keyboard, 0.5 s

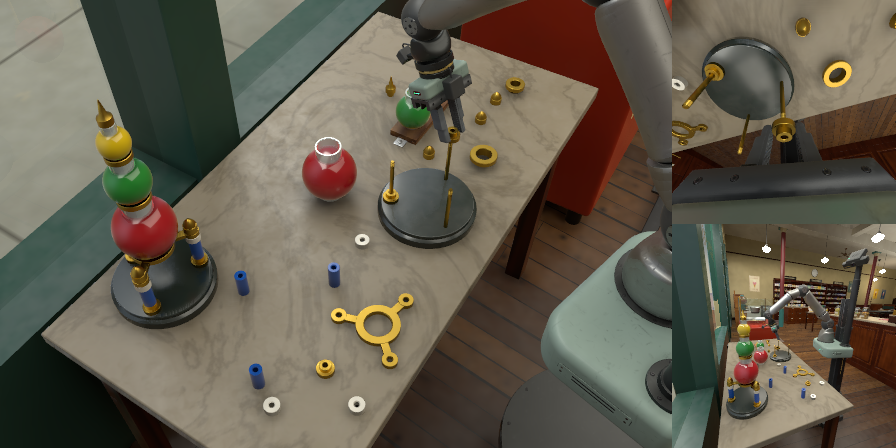R 192 926 991, 27 91 -30, 75 0 66, 31. Base. Camera 1085, -2 77 64, 100 3 0

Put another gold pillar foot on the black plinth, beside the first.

> f31 x10
